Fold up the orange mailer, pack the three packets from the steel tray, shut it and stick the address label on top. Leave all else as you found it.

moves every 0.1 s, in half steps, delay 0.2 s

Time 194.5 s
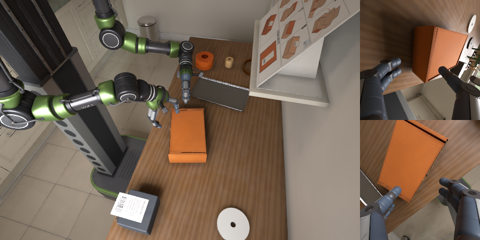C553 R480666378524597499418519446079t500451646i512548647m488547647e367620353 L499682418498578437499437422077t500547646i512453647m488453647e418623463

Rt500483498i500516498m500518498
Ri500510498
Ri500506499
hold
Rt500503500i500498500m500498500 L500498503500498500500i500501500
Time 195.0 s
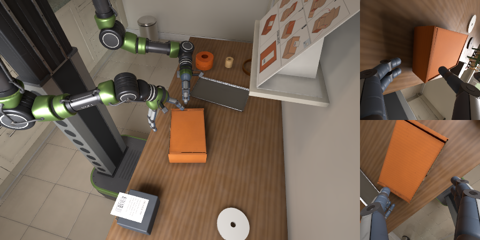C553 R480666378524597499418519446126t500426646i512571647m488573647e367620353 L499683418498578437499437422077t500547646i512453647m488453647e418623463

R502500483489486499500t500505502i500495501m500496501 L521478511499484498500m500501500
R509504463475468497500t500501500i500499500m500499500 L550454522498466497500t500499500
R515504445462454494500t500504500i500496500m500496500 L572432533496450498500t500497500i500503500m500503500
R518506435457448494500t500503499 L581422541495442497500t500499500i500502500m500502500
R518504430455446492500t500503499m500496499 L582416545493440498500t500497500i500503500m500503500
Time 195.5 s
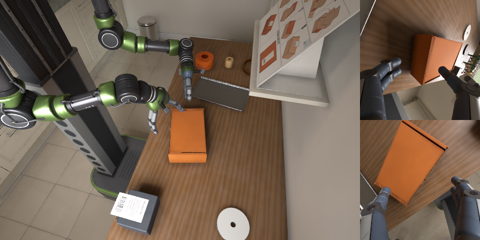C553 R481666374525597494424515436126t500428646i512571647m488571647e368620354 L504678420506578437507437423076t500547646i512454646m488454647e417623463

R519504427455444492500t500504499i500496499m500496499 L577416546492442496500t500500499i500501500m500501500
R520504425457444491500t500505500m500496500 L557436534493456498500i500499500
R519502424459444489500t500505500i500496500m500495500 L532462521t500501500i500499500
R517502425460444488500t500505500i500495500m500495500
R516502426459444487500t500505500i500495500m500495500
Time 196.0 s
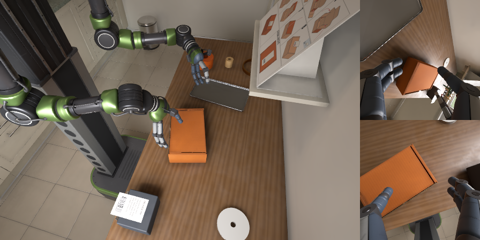C553 R485667359536590476455494411112t500435645i512564646m488564647e371621357 L520663429530575441534433434072t500545645i512456647m488456647e413623462

R514502428460444485500t500505500i500495500m500495500
R511502430462444487500t500505500i500495500m500495500
R507500431463444486500t500505500i500495500m500495500
R504500433463446486500t500505500i500495500m500495500
R499500437465446484500t500505500i500495500m500495500
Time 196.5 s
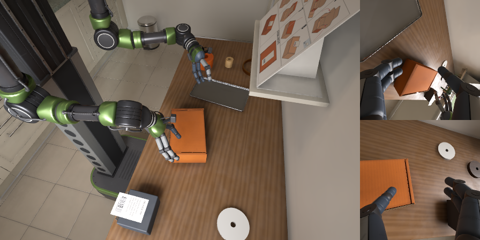C553 R489667344555578471492470405097t500442645i512557647m488556647e372621361 L521662429532574441536433435073t500546646i512456646m488456647e412622462

R496500440468446485500t500505500i500495500m500495500
R491500443468446485500t500505500i500495500m500495500
R488498446469446484500t500505500i500493500m500493500
R485498448468446482500t500505500
R480496452468448482500t500507500i500493500m500493500
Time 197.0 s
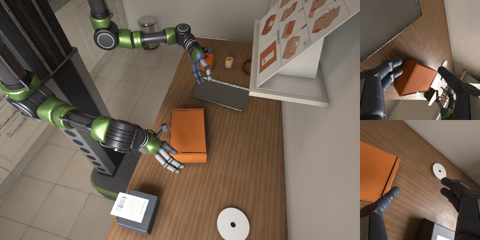C553 R489667331573565479523448418082t500450645i512550646m488549646e374621364 L521662429532574441536433435073t500546646i512456646m488456647e412622462

R477496455468448482500
R472494455468448482500t500507500i500493500m500495500
R468492456469448481500m500495500
R465492459469448481500t500505500i500493500m500493500
R461490460467448480500t500505500m500495500
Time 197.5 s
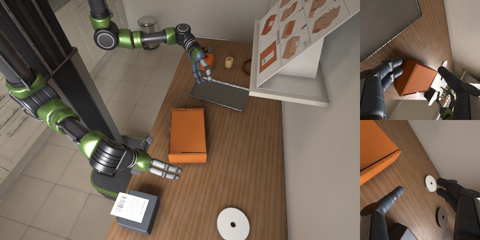C553 R486666321586551497541428444065t500459645i512541646m488541646e377622366 L521662429532574441536433435073t500546646i512456646m488456647e412622462

R457490458467448480500t500507500i500495500m500493500
R452490456464448480500t500505500i500495500
R450488456464448480500t500505500i500493500m500493500
R446488454461448480500t500505500i500495500
R443488453461450480500t500505500i500495500m500495500
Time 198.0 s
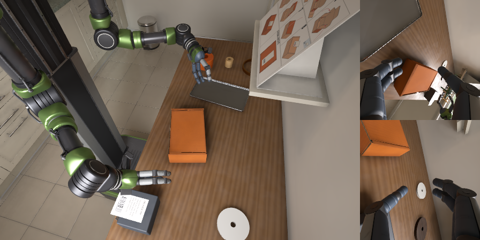C553 R478664312589541520544412480049t500466645i512533647m488533647e382622366 L521662429532574441536433435073t500546646i512456646m488456647e412622462

R455490462469462486500t500505500i500495500m500495500
Rt500506499i500495499m500495499
R488496494492490496500t500502500i500499500m500499500
R496498501t500506498i500496499m500496499
Rt500499500i500500501m500500501
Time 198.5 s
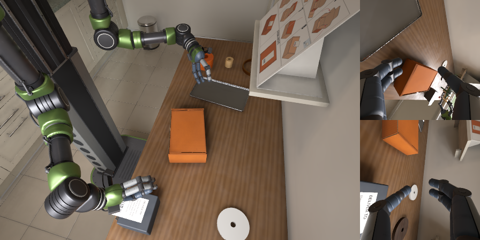C553 R469663305586537536536407510034t500474645i512526646m488525646e386623363 L521662429532574441535433435073t500546646i512456646m488456647e412622462

hold
B499500497
Rt500499501 B494502486
L497498500 B487506469
R494498502500500500500 B481509452
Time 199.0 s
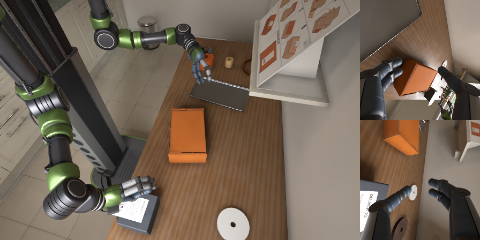C553 R468663305586537536535407511034t500474645i512526647m488525647e386623363 L521662428531574441535433434073t500546646i512456646m488456647e412622462

B477511442
B475511439
B476510442
B480509451
B487506466
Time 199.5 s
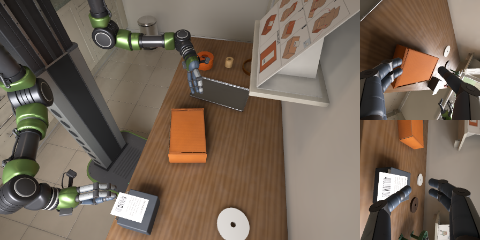C553 R434662300591537518537407504034t500474646i512526647m488525647e368623372 L511662410519574436521433429073t500546646i512456646m488456647e411622465

L506502498500500500500 B494503484
hold
hold
hold
hold
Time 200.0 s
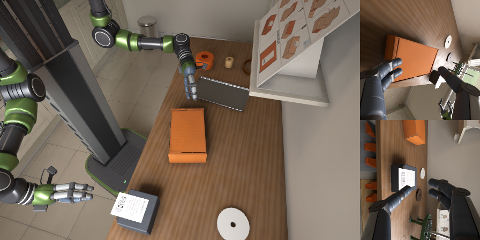C553 R421662299592537510537407501034t500474646i512526647m488525647e358623378 L507662403514574434515433427073t500546646i512456646m488456647e411622466

hold
R495496504
hold
hold
hold
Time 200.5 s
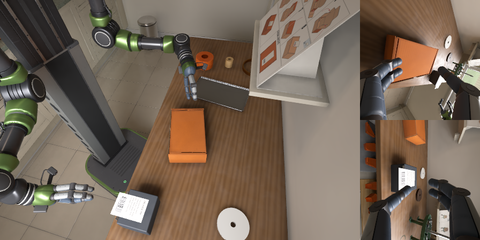C553 R421662299592537510537407501034t500474646i512526647m488525647e358623378 L506662403514574434515433427073t500546646i512456646m488456647e411622466

hold
hold
hold
R497534502
R496572501
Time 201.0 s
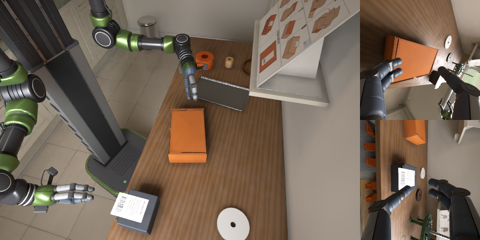C553 R421662299592537510537407501034t500474646i512526647m488525647e358623378 L507662403514574435515433427073t500546646i512456646m488456647e412622466

R496602501
R496604501500502500500
R496576501
hold
hold
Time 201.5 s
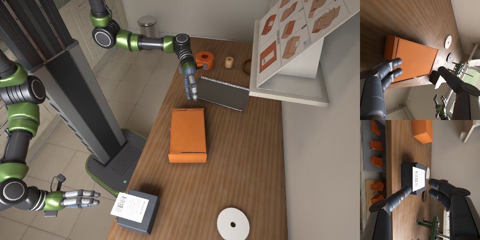C553 R420678299592537511537407500034t500474646i512526647m488525647e359623376 L507662403514574435515433427073t500546646i512456646m488456647e412622466

hold
hold
hold
hold
R521516501
R544530504497500500500
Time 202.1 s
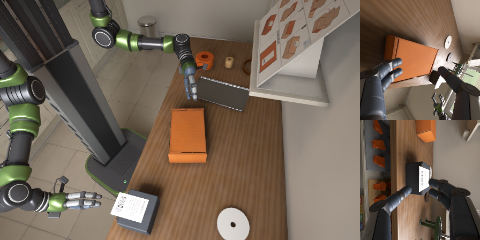C553 R420681299592537510537407500034t500474646i512526647m488525647e359623376 L507662403514574434515433427073t500546646i512456646m488456647e412622466

R558534505
R559526507
R556514507
R551504506500500500500
R534500504
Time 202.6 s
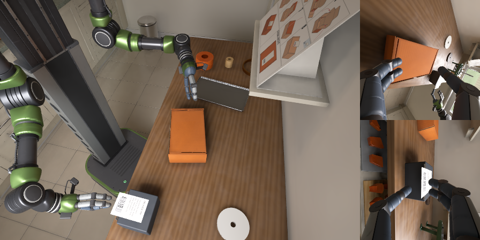C553 R428686299592537510537407501034t500474646i512526647m488525647e359623373 L507662403514574435515433427073t500546646i512456646m488456647e412622466

hold
hold
R500498503t500505500i500495500m500495500
Ri500494500m500494500
Rt500506500i500494500m500494500
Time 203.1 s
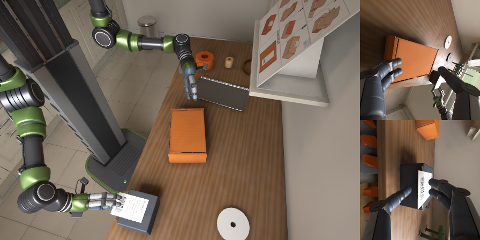C553 R435687300592537510537407501034t500474646i512526647m488525647e360623371 L507662403514574435515433427073t500546646i512456646m488456647e411622466

Rt500506500i500494500m500494500
Rt500506500i500494500m500494500
Rt500506500i500494500m500494500
Rt500506500i500494500m500494500
Rt500506500i500494500m500494500
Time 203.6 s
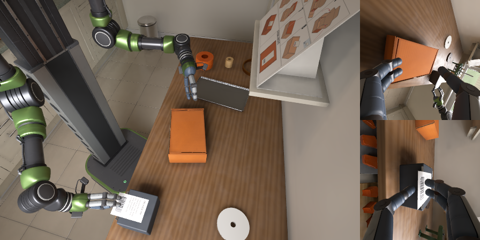C553 R435687300592537510537407501018t500482646i512517647m488517647e360623371 L507662403514574434515433427073t500546646i512456646m488456647e411622466

Rt500506500i500494500m500494500
Rt500506500i500494500m500493500
Rt500506499i500494499m500494499
Rt500503498i500497498m500496498
Rt500506497i500495497m500494497
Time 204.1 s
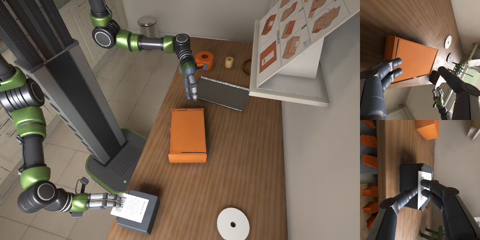C553 R435687300592537510537407501001t500491646i512509647m488509648e360623371 L507662403514574434515433427073t500546646i512456646m488456647e411622466

Rt500508496i500493497m500492496
hold
Rt500508496
hold
R496492501
R491476502
